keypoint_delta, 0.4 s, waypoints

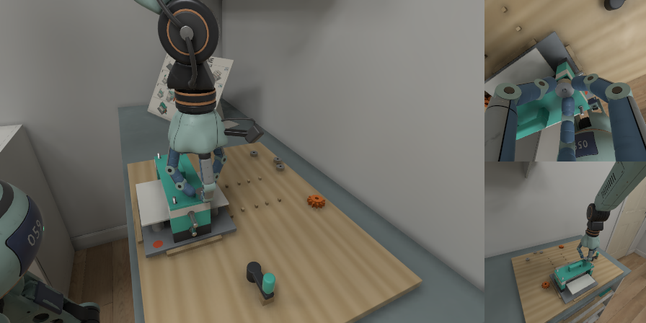R -65 267 370, 0 100 0, -61 0 -79, 23, tips 0 -21 146, 18 7 145, -13 12 145. Base. Camera 1237, 1 49 87, 100 -3 0

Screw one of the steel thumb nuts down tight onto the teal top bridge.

R523483532492499510509499490t500499500i501502500m495501500 B500500500
